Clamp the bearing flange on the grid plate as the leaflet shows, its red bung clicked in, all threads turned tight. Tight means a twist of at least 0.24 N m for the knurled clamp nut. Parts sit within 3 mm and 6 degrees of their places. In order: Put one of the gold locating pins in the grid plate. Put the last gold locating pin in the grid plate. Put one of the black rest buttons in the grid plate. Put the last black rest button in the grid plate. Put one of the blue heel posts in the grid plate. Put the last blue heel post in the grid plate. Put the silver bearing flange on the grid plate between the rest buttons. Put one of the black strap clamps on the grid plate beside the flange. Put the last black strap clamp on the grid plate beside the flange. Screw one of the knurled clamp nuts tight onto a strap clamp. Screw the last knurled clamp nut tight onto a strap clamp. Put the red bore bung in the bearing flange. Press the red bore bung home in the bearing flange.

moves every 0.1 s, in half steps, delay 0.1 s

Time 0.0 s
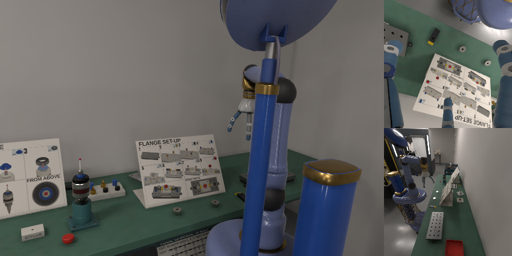C513 R564572551500600499410500456142t500418647i571541647m429541647e572520471

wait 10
R500494500
R500480500e500482500
R500464500e500464500
R500456500e500456500
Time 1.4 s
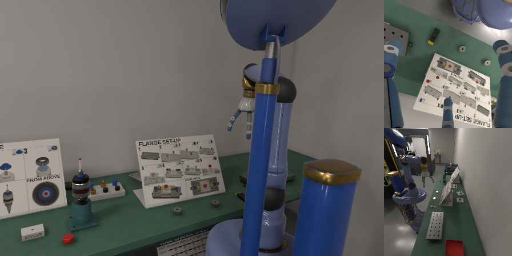C513 R564568551500600499410500456142t500418647i571541647m429541647e572516471

R500456500e500458500
R500462500e500460500
R500476500e500468500
R500490500
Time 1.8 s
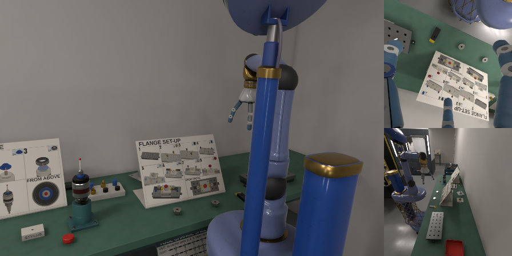C513 R564560551500600499410500456142t500418647i571541647m429541647e572507471

hold
hold
hold
hold
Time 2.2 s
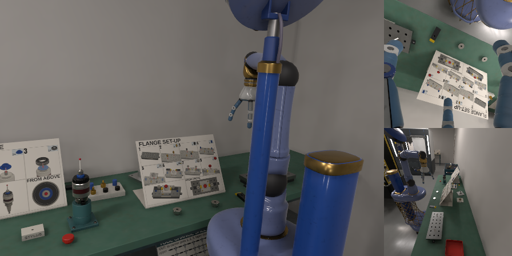C513 R564559551500600499410500456142t500418647i571541647m429541647e572507471

B504505502
B512514507
B521525513
B529535518
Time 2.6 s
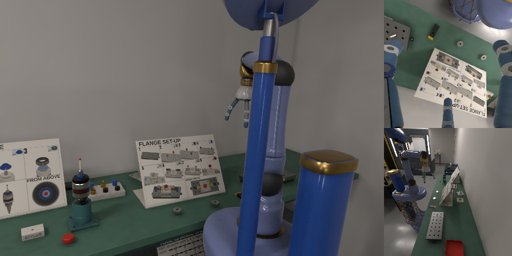C513 R555559553500600499411500454142t500418647i571541647m429541647e564507473

B533541520
B535543521
B534542521
B531537519
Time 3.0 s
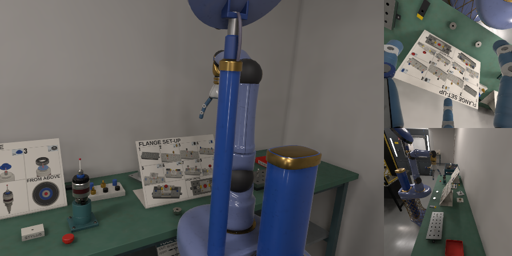C513 R526559556500600499414500448142t500418647i571541647m429541647e540507477

B525529515
B516519509
hold
hold
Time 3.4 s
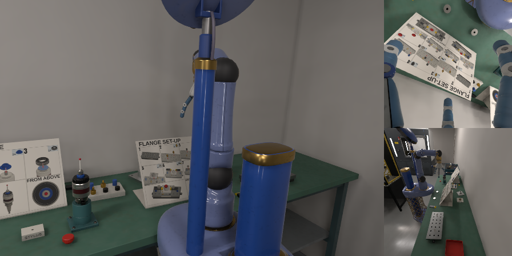C513 R511559557501600499416500446142t500418647i571541647m429541647e529507478

hold
hold
hold
hold
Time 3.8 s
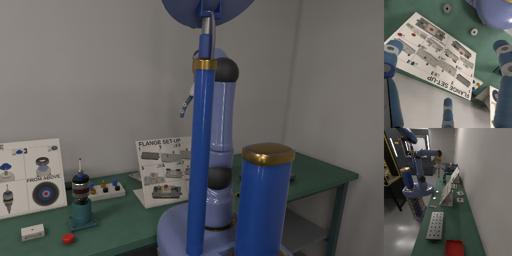C513 R512559557500600499416500446142t500418647i571541647m429541647e529507478

hold
hold
R478500498500498500500t500503500i497499500m503498500
R453500497500496500500t500509500i493496500m507496500
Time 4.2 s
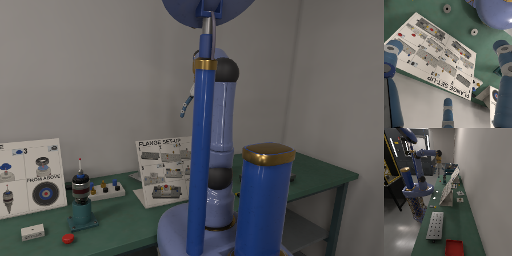C513 R510559557500600499416500445142t500419647i570540647m430540647e528507478

R426500494500496500500t500512500i490494500m510494500
R406500492500494500500t500510500i491494500m509495500
R399500489500492500500t500507500i491495500m509495500
R398500491499492502500t500506500i491495500m509495500
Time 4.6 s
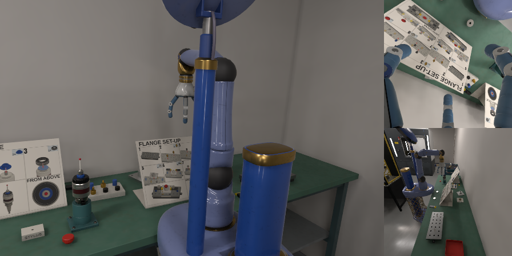C513 R491559555502600500419501441119t500432647i558533647m442534647e526507483

R398500491501494503500t500505500i491495500m509495500
R398500491501494503500t500506500i491495500m509495500
R395498491501492503500t500507500i491495500m509495500
R395500491501492503500t500508500i491494500m509495500
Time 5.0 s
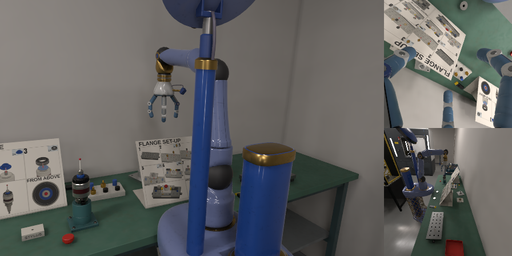C513 R468559553501600500422501437097t500440647i547527647m453527647e520509492

R397500492499492502500t500508500i490494500m510494500
R398500491499492502500t500508500i490494500m510494500
R397508492501492503500t500508500i489494500m510494500
R401518493501492503500t500508500i489494500m511494500
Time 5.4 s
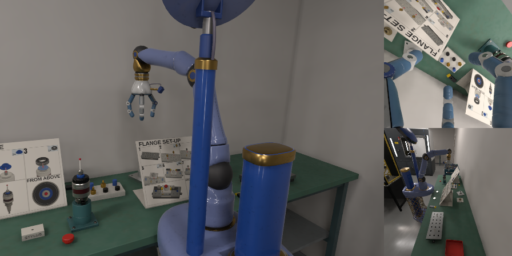C513 R445560551501600500426501433072t500450647i536520647m464521647e508513503

R407536494501492503500t500510500i489494500m511494500
R416554495501492503500t500512499i495497499m505497499
R428572495501492503500t500513499i495497499m505497499
R441584496501492503500t500513500m504498500
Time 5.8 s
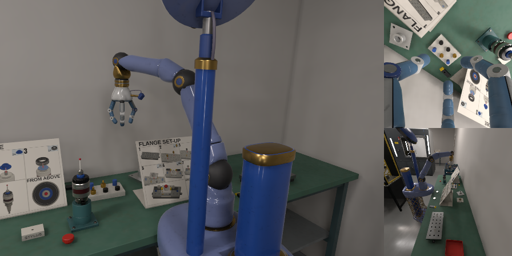C513 R426571549501600500430500428049t500464646i526515646m473515646e496520510

R450590497502494501500t500503499i494497498m506496498
R454592498502494501500t500512496i480489492m520488492
R454594498501492503500t500503500i500500501m500500501
R456596499501492503500t500510498i493496497m508495497
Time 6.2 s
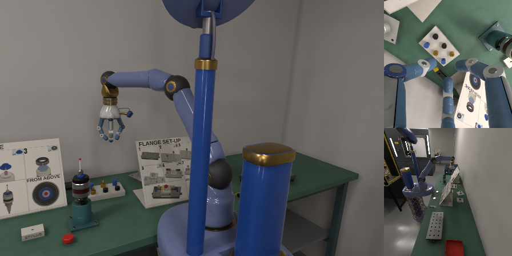C513 R415591548501600500434500425022t500475644i514508643m486508643e488526513

R456596499502492501500t500498503i509505504m491506504
R456594499502494501500t500497501m493504502
R456594499501494503500
R456594499501492503500t500498500
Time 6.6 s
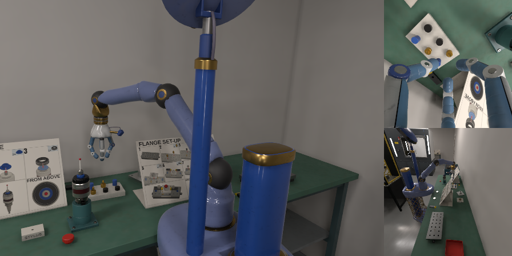C513 R405612547501600500439500421036t500473646i522513646m478513646e479535517

R456592499502492501500
R461586499502494501500
R474568500501496503500
R491546504501496503500i501500500
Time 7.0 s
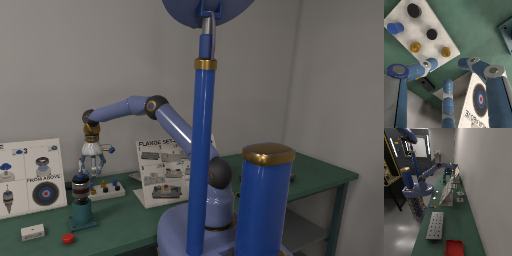C513 R397631546500600500442500418037t500473646i523513647m477513646e470546520

R498522503
R501506503
hold
hold
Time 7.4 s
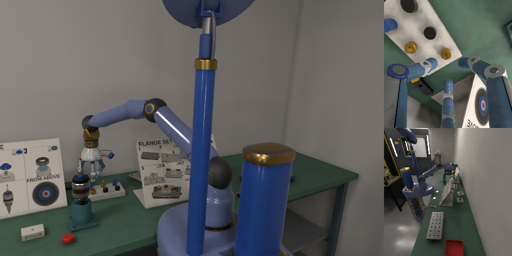C513 R396634547500600500443500418038t500473646i523513647m477513646e470547520

hold
hold
R503520502501500498500
R504542505
R502552504
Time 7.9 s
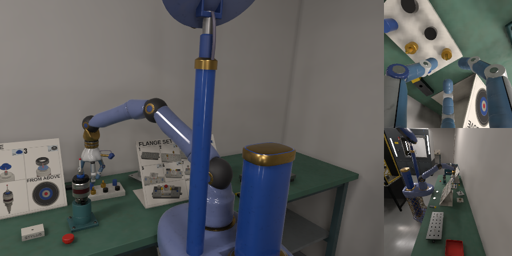C513 R397637547500600501443501418038t500473646i523513647m477513646e469549521

R502552501
R502544501
R500532500
R500518500
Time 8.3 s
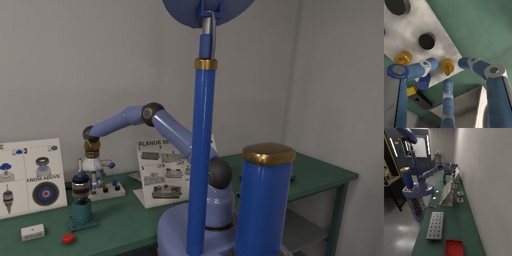C513 R397647548501600500443501418038t500473646i523513647m477513646e467553522

hold
hold
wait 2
Rt500502500i497499500m502499500
Rt500504500i495498500m504498500
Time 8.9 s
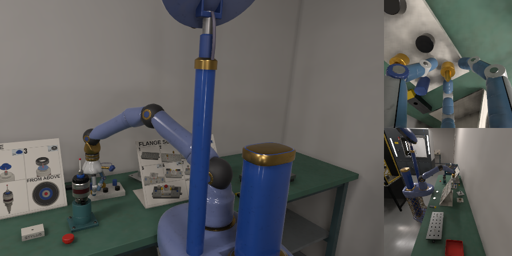C513 R397649548500600501443501418037t500473646i523513647m477513647e467553522

Ri495498500
Rt500504500i495497500m504498500
Rt500504500i495497500m504498500
Rt500504500i495497500m504498500
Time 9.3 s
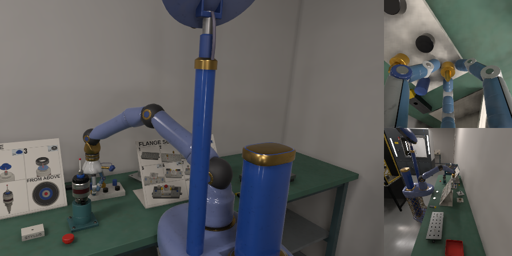C513 R397649548500600501443501418026t500478646i517510647m482511647e467553522

Rt500504500i495497500m504497500
Rt500504501i497498500m504497500
Rt500499500i498498499m501499499
Rt500507496i488493493m511494494
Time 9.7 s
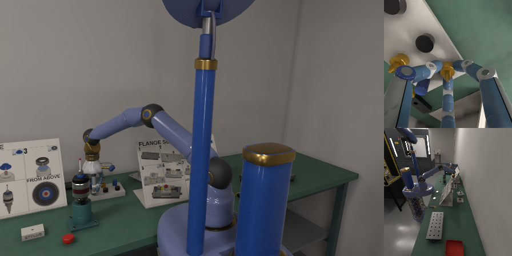C513 R397649548500600501443501418021t500481647i515509648m483509647e467553522

Rt500516491i479488486m521489487
Rt500521488i473485481m526486482
R500496500t500520489i474486482m525486483
R500478500t500519490
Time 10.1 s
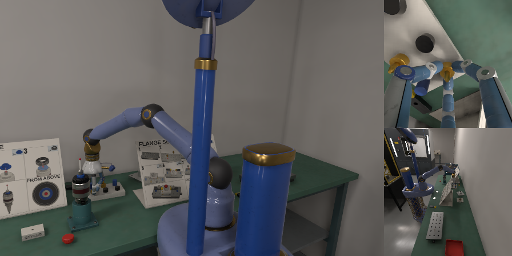C513 R397649548500600501443501418017t500483645i513507646m485509646e467553522

R503460499
R513458494500502500500
R524462484500504500500
R548464468498508499500
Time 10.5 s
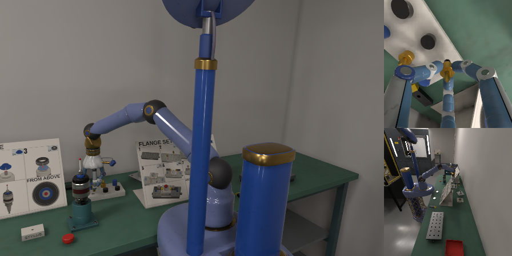C513 R400640546500600501442501418017t500483645i513507646m485509646e471546520

R570464456498508499500
R581462449500508500500
R586460448500510500500
R590462450499510497500
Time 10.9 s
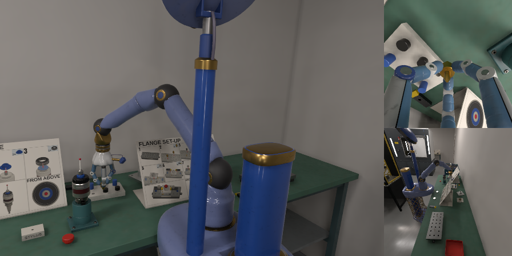C513 R416632536499600501436500423017t500483645i513507646m485509646e484529514

R593464456498510496500
R596470470498510496500
R602478488498510499500m524484484
R605488509498512499500
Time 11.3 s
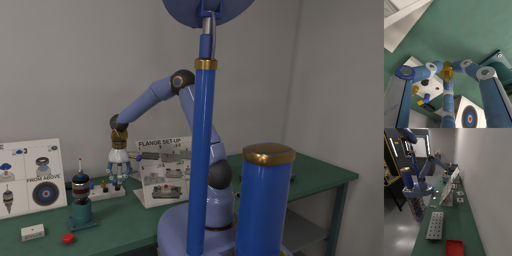C513 R438626529499600501431500428017t500483645i513507646m485509646e501516504

R604494526499512497500
R599500538499510497500
R600502543499508497500
R599502545499510497500
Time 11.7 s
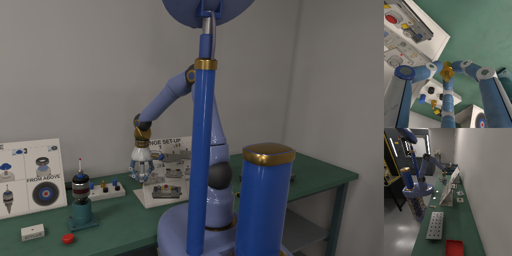C513 R460626536500600500425500434017t500482645i513507646m485509646e512511499

R598504547499510497500
R596504545499510497500
R598504547501510498500
R599504545501510498500
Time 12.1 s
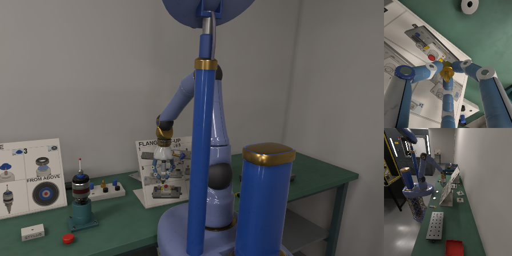C513 R482627546500600500420500440017t500482645i513507646m485509646e519510498

R596502545501510498500
R598504547501508498500
R599504545501508498500
R599502545501510498500
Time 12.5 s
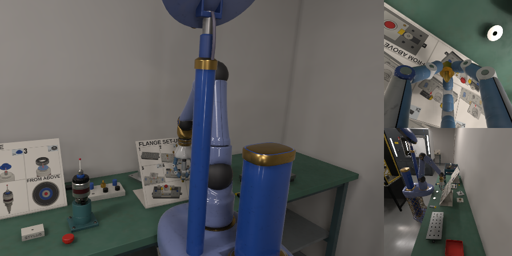C513 R504628556500600500416500445017t500482645i513507646m485509646e524510499

R598502547501510498500
R598504547501510498500
R598504547501510498500
R596504545501510498500i475487483
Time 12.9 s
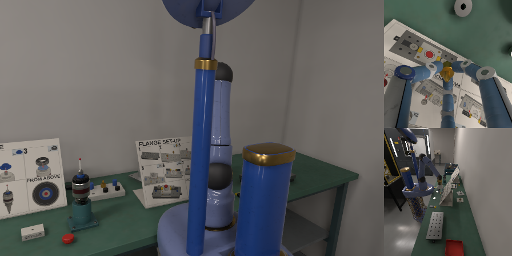C513 R525628566500600500412500452017t500482645i513507646m485509646e528511505

R596504545501510498500
R599502545501510498500
R599502545501510498500
R596504545501510498500
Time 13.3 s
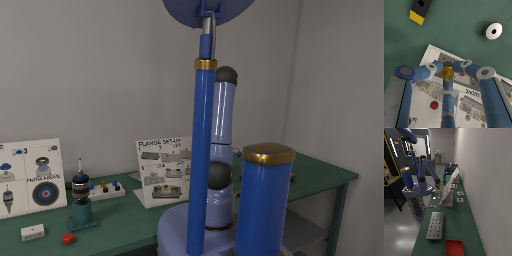C513 R547629576500600500409500459017t500482645i513507646m485509646e535515514

R598504547501510498500
R598504547501510498500
R596504545501510498500
R595504544501508498500
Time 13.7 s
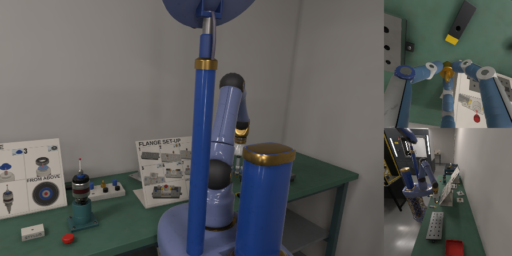C513 R569630586500600499406500466017t500482645i513508646m485509646e543522524

R598502544501510498500
R599502545501510498500
R596504545503510499500
R595504547503510499500
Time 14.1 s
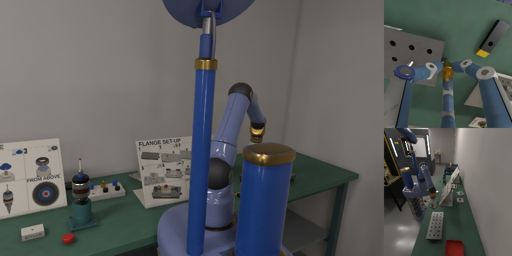C513 R591631596500600499404500473017t500482645i513508646m485509646e554532533

R593504551501510498500
R579508558501510498500
R561514566503508499500
R538520549504506498500
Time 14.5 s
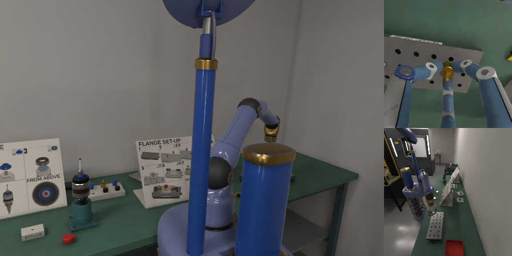C513 R608633608500600499402500480017t500482645i513508646m485509646e565550543

R516524527
R504514512501502498500
R500504504
hold
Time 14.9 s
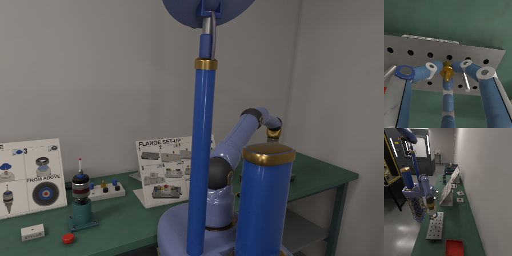C513 R610637612501600500402501481017t500482645i513508646m485509646e567556545

hold
hold
hold
R499506494
R497514489
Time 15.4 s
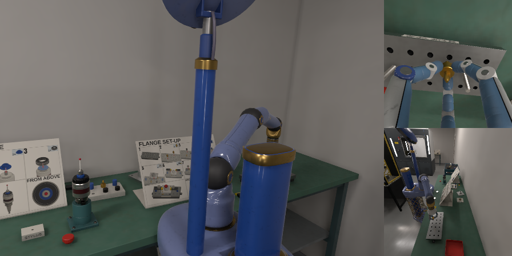C513 R610637612501600500402501481017t500482645i513508646m485509646e566555545

R498518492
R498518499
R500520500
R500520500
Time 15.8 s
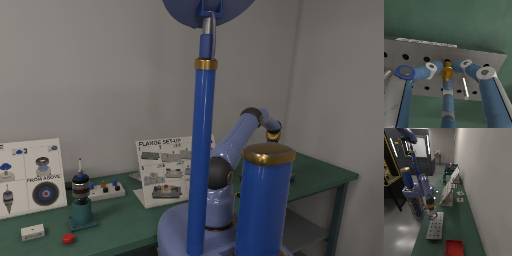C513 R610641610501600500402501481017t500482645i513508646m485509646e567556545

R500518500
R500516500
R500510500
hold
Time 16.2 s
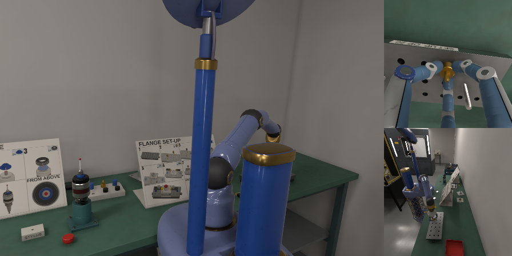C513 R610645610501600500402501481017t500482645i513508646m485509646e567557546

hold
R500502500500502500500t500510495i487493493m513491493
Rt500499500i499500500m501500500
Ri501500500m499500500
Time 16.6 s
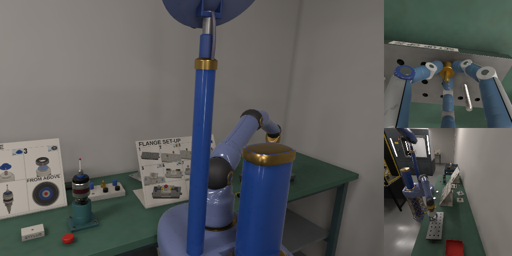C513 R610645610501600500402501482020t500481646i514508646m484509646e567557546

R500500500t500499500i501501500m499501500
Rt500499500i501501500m499501500
R500496500t500498500i502501500m498501500
R500480500t500492500i509505500m494503500
R500460500i508505500
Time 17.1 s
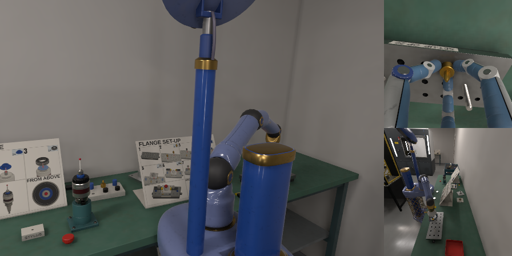C513 R610643610501600500402501482027t500477646i517510647m481511646e567556545

R497444498t500496501
R491438495
R466450483m499501500
R438470471
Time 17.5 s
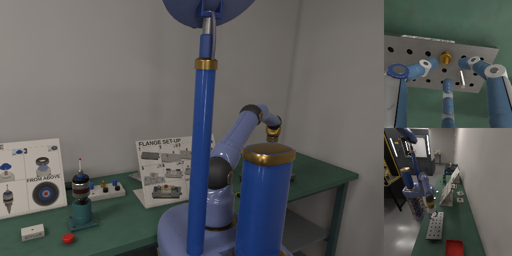C513 R607631609501600500402501483038t500473647i523514647m477513646e564548542

R416482460500502500500
R406486454
R402488453e439434462
R400488452
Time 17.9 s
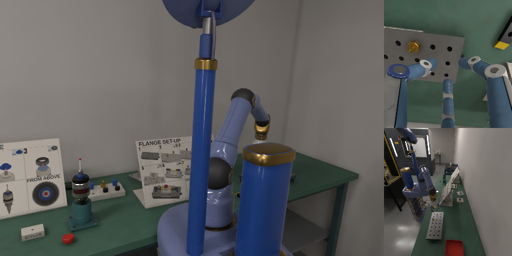C513 R587628599501600501401502483038t500473647i524514647m477513646e551531533

R400488452499502502500
R402490453
R400490452497502501500
R399488454
